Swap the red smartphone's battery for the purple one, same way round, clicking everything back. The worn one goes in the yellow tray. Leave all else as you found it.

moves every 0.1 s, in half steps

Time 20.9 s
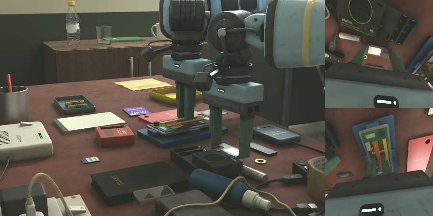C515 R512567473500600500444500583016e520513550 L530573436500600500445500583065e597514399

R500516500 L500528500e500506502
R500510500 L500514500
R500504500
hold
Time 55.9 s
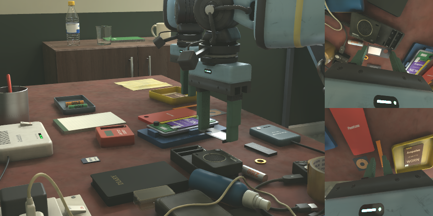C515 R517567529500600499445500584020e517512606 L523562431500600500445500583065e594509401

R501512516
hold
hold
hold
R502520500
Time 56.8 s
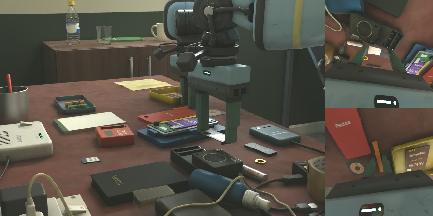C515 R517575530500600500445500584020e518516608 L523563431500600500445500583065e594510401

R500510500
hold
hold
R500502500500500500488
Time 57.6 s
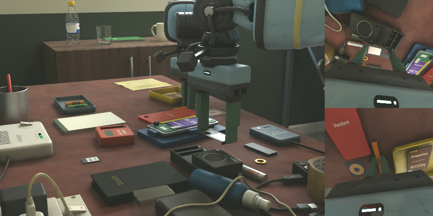C515 R517576530500600500445500584011e518517608 L523563431500600500445500583065e594510401

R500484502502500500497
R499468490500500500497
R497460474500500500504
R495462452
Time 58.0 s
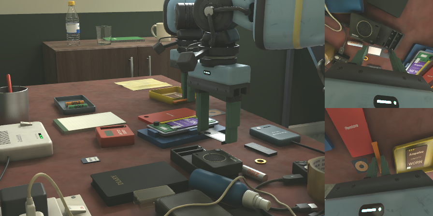C515 R517569527500600500445500584012e517514605 L523563431500600500445500583065e594510401

R492468427
R491476411
R491482405
R489488405498498502500e495488408
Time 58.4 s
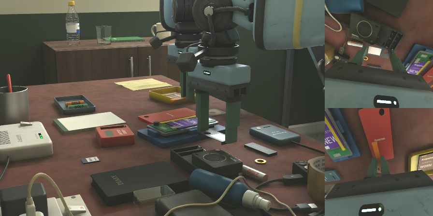C515 R515564507501600501445500583011e513513587 L523563431500600500445500583065e594510401

R489492405
R491496405
R491500403
R489504407
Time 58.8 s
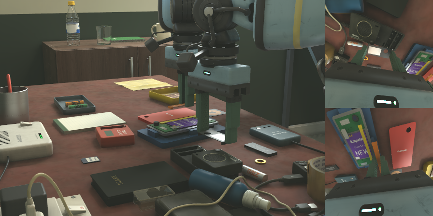C515 R513564486501600500444500583011e515511566 L523563431500600500445500583065e594509401

R490506417
R491510435
R494514456
R497512476
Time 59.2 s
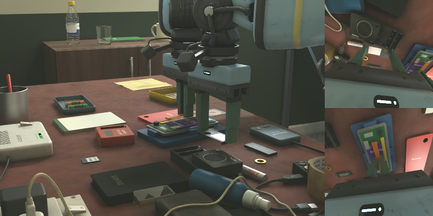C515 R512566474500600500444500583011e520512551 L523563431500600500445500583065e594509401

R499506490
hold
hold
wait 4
R500508502
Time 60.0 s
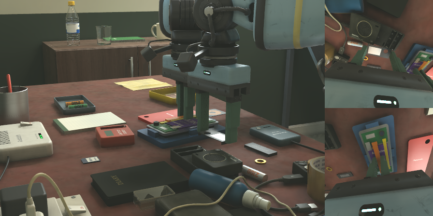C515 R512566473500600500444500583011e520512550 L523563431500600500445500583065e594509401

R500514502
R500514500
R500508500500500502515
R500504500500500502504
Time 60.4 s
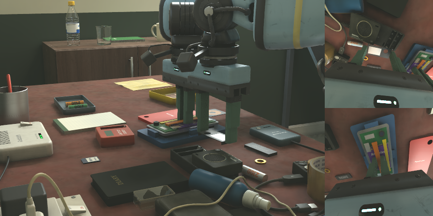C515 R512569473500600500444500583016e520513550 L523563431500600500445500583065e594509401

hold
R498494502
R500488498
R507490488
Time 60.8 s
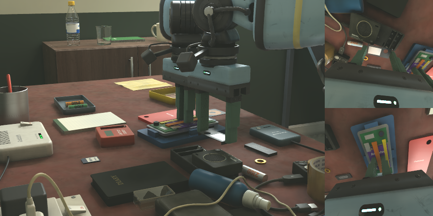C515 R512568473499600500444500583015e520512550 L523563431500600500445500583065e594509401

R513496483
R509502486
R502506496
R500512500
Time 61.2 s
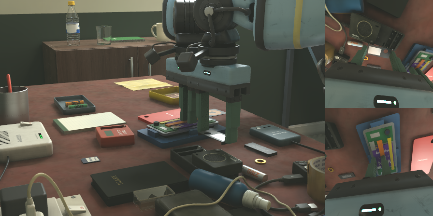C515 R514568470499600500444500583015e521512548 L523563431500600500445500583065e594509401

R500512500
R500510500
hold
hold
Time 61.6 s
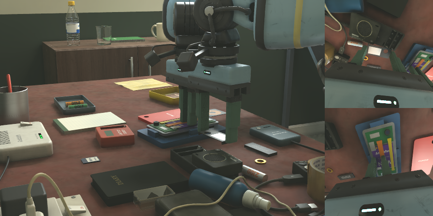C515 R514569470499600500444500583015e521513548 L523562431500600500445500583065e594509401

R500496500500500498500 L489496513
R502484504500500498540 L478492531
R509476523500500500540 L469492546
R517478547500500500540 L465494554
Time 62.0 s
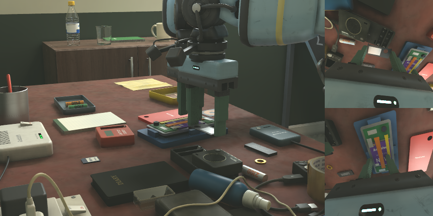C515 R515565474499600500444500583046e520512550 L518561438500600500445500583065e589509405

R528484570 L463494558
R535492586 L461496560
R537498592 L463500560
R537502592500502498500 L463502558e461494550
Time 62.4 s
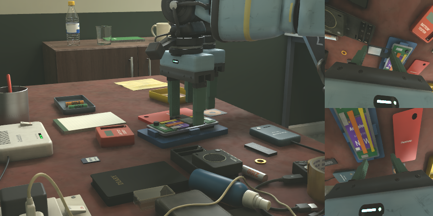C515 R522564492499600500444500583065e515512567 L509561452501600500445500583065e579509416

R539506592 L463504556e463494552
R539512592 L463506556e465498556
R534518584 L467510552
R528524572 L472514545
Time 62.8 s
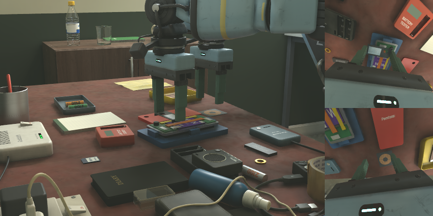C515 R530567512499600499445500584065e514514586 L502563463501600500445500583065e571509428

R519526549 L480516531
R511526527 L489516515
R505516510 L496512506
hold
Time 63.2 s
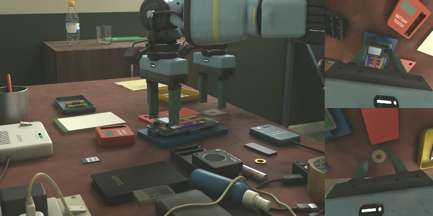C515 R532571517499600500445500584065e515517593 L499565466500600500445500583065e569510433

hold
hold
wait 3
R500512500500500498500 L500508500
R500524500 L500514498502500500500
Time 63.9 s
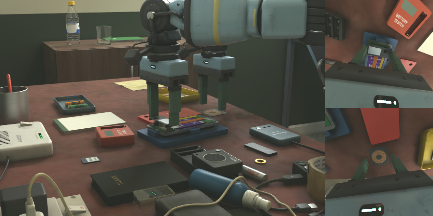C515 R532573517501600500445500584065e515517593 L500566466500600500445500583065e569511433

R500524500 L500516500
R500516500 L500512500500500500500
R500510500 L500510500
R500506500 L500508500
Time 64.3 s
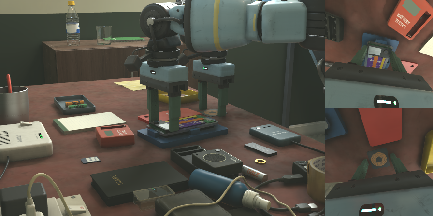C515 R532576517501600500445500584065e515519593 L499569466500600501445500583065e569512433

R500504500 L500506500
hold
hold
R500502500500500500483 L502506500500500500514
L502506500500500500508
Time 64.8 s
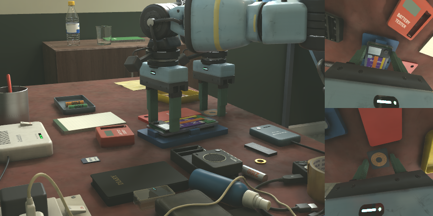C515 R532576517500600500445500584054e515519592 L500569466500600501445499583076e569513433

hold
hold
R500496500 L498492500
R500484500500500500494 L498482500
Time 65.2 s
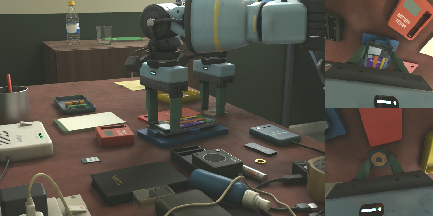C515 R532575517500600500445500584053e515519593 L499568466500600501445500583073e569513433

R496468492 L512474495500500500504
R491458479 L535474486
R480458457 L559480475e532488434
R470466434e493476438 L580488466
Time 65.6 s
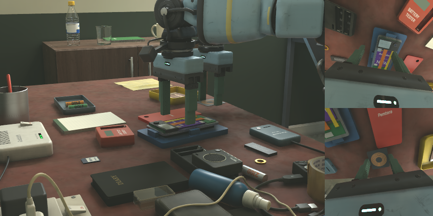C515 R529567510500600500445500584053e514515588 L509564463500600500445500583077e573510424

R462476420e496478424 L592496461
R461484414 L596502461
R459490412498498502500 L596506463
R459494412 L594508463
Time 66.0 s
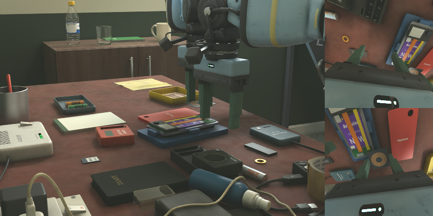C515 R520564491501600500444500583053e514512571 L530564454499600500445500583077e587511407

R461500416 L590514465
R464506424500500502500 L580522468500502498500
R471510440 L561526475
R480514459 L537526484
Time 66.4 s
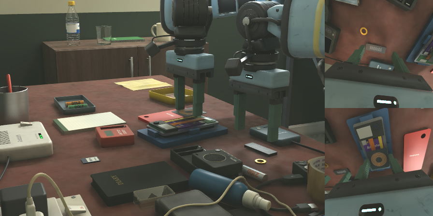C515 R514565476500600500444500583053e518511554 L545569448500600500445500584077e601514396

R487514477 L518522493
L506510498
hold
hold
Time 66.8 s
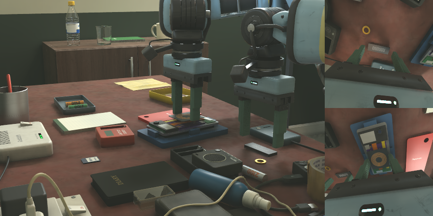C515 R513566474500600500444500583053e520512551 L547571448500600500445500584077e603515395

hold
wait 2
R500502500 L500510500
R500506500 L500520500e500500500
R500510500 L500520500e500500500
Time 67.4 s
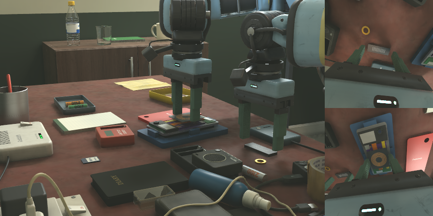C515 R513567474500600500444500583053e520512551 L547573448500600500445500584077e603515395

R500512500 L500512500e502506500
R500510500 L500508500e502506500
R500508500 L500506500
hold
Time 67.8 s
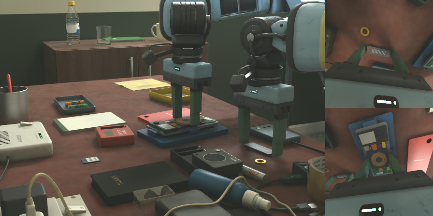C515 R513569474500600500444500583053e520513551 L547575448500600500445500584077e603516396

R500504500
hold
hold
R500504500500500500514 L500500500500500502482
R500504500500500500508
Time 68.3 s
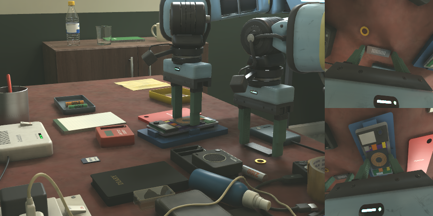C515 R513569474500600500444500583055e520513551 L547575448500600500445500584073e603516396

hold
hold
R500492500 L500494500
R500480500 L500482500
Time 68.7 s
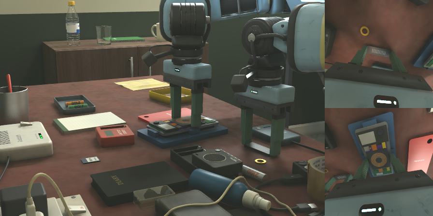C515 R513569474500600500444500583061e520513551 L547575448499600500445500584065e604516395

R495470512 L494466508
R486466533 L483456521
R475470561 L466456544
R465480584 L450464569
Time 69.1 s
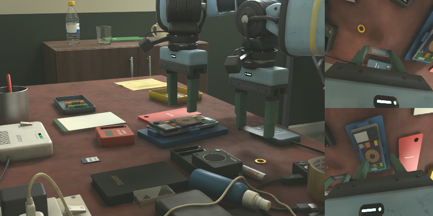C515 R510562481500600500444500583061e517510558 L543566453499600500445499584065e598513398

R461488598 L439476585e418488566
R458494602 L435486589e420488574
R461502598 L437496585e430492574
R465508588 L444504575e442500571
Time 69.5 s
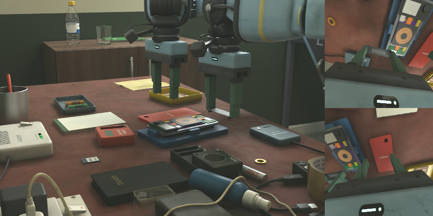C515 R500561503500600499444500583061e513509579 L529563471500600500445500584065e581511414

R472510569 L457508560
R483514547 L472514541
R491514526 L483514521
R495508510 L494508508
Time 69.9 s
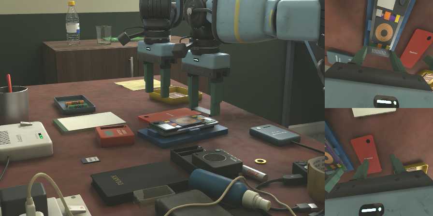C515 R496563514500600499444500583061e513511590 L522565481500600500445500584065e574512424

hold
L500500500
hold
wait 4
L500508500500498498500
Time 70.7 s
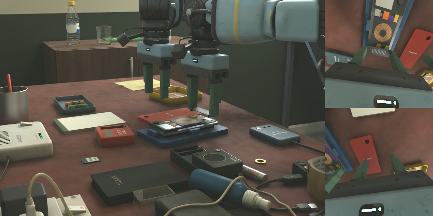C515 R496563514500600500444500583061e513511590 L522565481500600500445500584065e574512424

L502514500
L502516500500500498500
L500514500
L500512500
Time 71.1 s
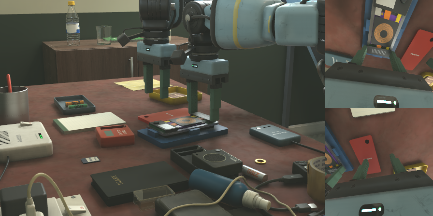C515 R496563514500600500444500583061e513511590 L522568481501600500445500583065e574514425

L500508500
hold
hold
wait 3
L500506500500500498514
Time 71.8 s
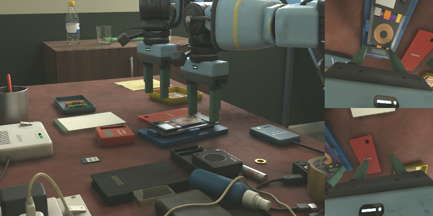C515 R496563514500600500444500583061e513511590 L522569481500600500445500583065e574514424

L500506500500500498508
hold
hold
R504498498500500500523 L502492500
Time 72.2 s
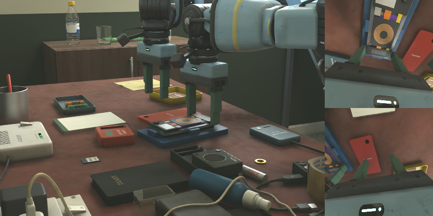C515 R496563514500600500444500583061e513511590 L522570481501600500445500583073e574515425

R508498494 L500480500
R513498489 L505474486500500502460
R515500485 L516476465500500500460
R517502483 L527482437500500500470
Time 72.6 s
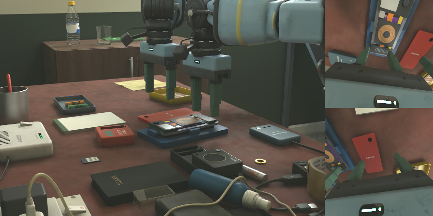C515 R498563512500600500444500583084e513511588 L524565478501600500445500583044e576513421

R519506481 L535490416e552488429
R519508483 L541496404
R517510485 L543500402
R513514487500502500500 L541504404
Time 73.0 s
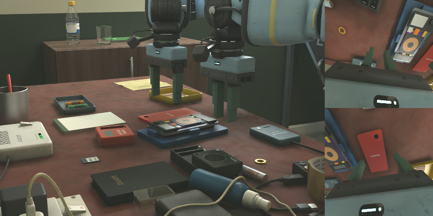C515 R502565508500600500444500583084e513512585 L532564458500600500445500584029e589511406

R511518489 L541508402
R508520492 L539516408e573498448
R506522494 L537522416
R504518496 L528524435
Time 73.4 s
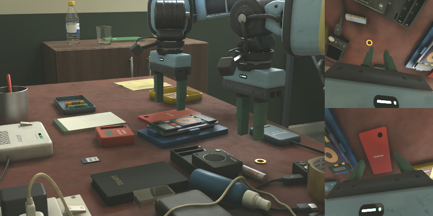C515 R504569506500600500445500584084e514514583 L541567438500600500445500583029e604512394

R502514500 L516526461
R500508502 L509520482
L504510494
hold
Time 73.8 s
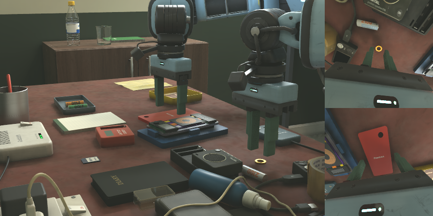C515 R504571506500600500445500584084e514515583 L544571433500600500445500583029e609513392

hold
R500514500 L502502496500496500500
R500524500 L504508494500492500500
R500522498500500498500 L504516496
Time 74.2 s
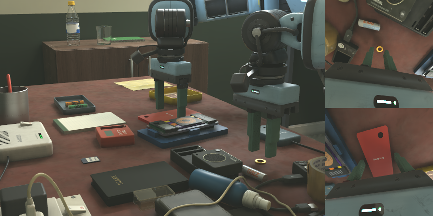C515 R505574507500600500445500584084e514516583 L544571432500600500442500582029e610514392

R498512498 L502524498498498502500
L500520500
L500512500500500500500
hold
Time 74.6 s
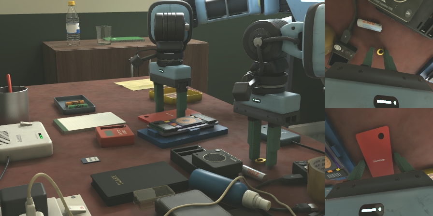C515 R504575506501600500445500584084e514517583 L544575432500600500442500581029e610515392

hold
R500500500500500500481 L500504500500500500485
hold
hold
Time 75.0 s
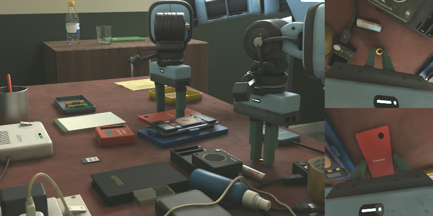C515 R504575506501600500445500584072e514517583 L544575432499600500442500581014e610515392

hold
R500498500
R500488500 L500492498
R500474498 L500478498
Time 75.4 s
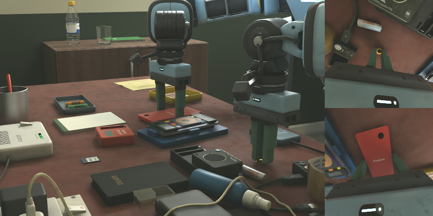C515 R504573506501600500445500584071e514517583 L544574432500600500442500581014e610515392

R503462488 L496464500
R506454472 L488456499
R509458448 L470454496500502500500e475474509
R514466425500498500500 L454456494
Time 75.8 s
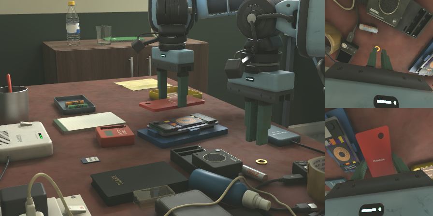C515 R506564498501600500445500584071e514512577 L540564431499600500442500582014e608511392

R517478413500498502500 L440466491500502498500
R517486411 L434478490500504498500
R517498417 L436492491500504500500
R516506429 L444504491
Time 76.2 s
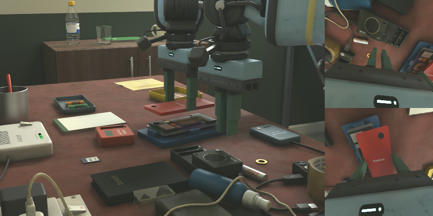C515 R510562479500600500444500583071e517510558 L526560429501600500444500583014e598509398

R511512449 L460512494
R506514468 L476516497500502502500
R503510484
hold
